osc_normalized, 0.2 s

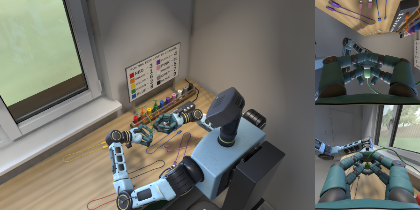R 414 58 258, 25 96 13, 96 -27 10, 21, tips 18 -18 131, 19 19 131, -19 19 131, -19 -18 131. L 429 95 199, -21 -90 -38, 96 -26 9, 0, tips 19 6 108, 19 -6 107, -19 -14 109, -19 13 109. Base. Camera -286 624 1294, 56 -44 -70, -64 -77 -2

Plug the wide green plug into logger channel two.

[0.000, 0.000, 0.000, 0.000, 0.000, 0.000, 0.64, 0.000, 0.000, 0.000, 0.000, 0.000, 0.000, 0.000, 0.000, 0.000, 0.000, 0.000, 0.000, 0.000, 0.000, 0.000, 0.000, 0.000, 0.000, 1.00, 0.000, 0.023, 0.016, 0.000, -0.031, 0.029, 0.000, -0.039, 0.024, 0.000, 0.039, 0.024, 0.000, 0.000, 0.000]
